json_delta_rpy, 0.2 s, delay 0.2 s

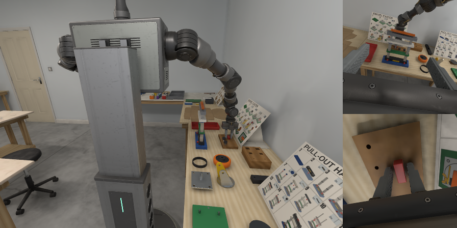R 454 -586 795, 0 0 -100, 2 -100 0, 28. L 469 72 1182, 0 -99 -16, -100 0 0, 110. Base. Camera -643 -281 1353, 94 11 -33, 12 -99 -2

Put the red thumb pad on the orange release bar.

{"right": {"position": {"x": -0.7, "y": 0.1, "z": -0.3}, "grip": 0.00}}
